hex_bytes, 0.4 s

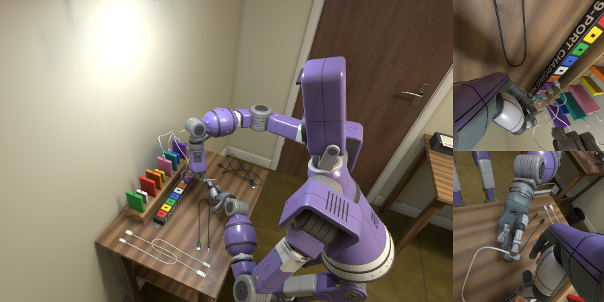R -44 885 843, -5 95 31, 18 32 -93, 13, tips 17 27 106, 17 67 108, 6 44 74, -10 40 66. L -8 921 832, -51 -26 82, 6 -96 -27, 2, tips 16 -40 123, 24 -56 126, 6 -57 125, -10 -43 56. Base. Camera 1049, 5 66 75, 100 -8 0

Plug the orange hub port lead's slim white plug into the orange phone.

A33690904700862AAFDDD80080080080080080080080080080080080085484683A7E88BF6E2FFF800800800800800800800800800800800800800800800
